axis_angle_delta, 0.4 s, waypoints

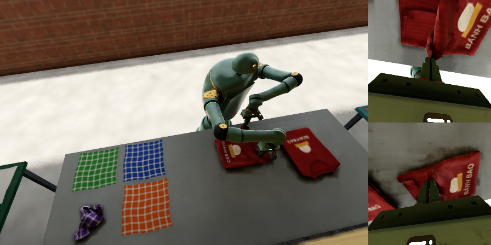R 543 -226 943, -10 -5 -99, -54 -84 9, 5. L 329 -104 946, 2 -10 -99, -47 -88 8, 2. Base. Camera 681 -905 1955, -50 37 -78, 63 77 -4

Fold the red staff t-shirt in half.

right position: 2.2 3.6 -2.3; rotation: -0.23 0.27 -0.94 12.8; gripper: 0.6
left position: 1.5 3.0 -2.2; rotation: -0.38 0.02 0.93 12.1; gripper: 0.0
base: 0.0 0.0 0.0
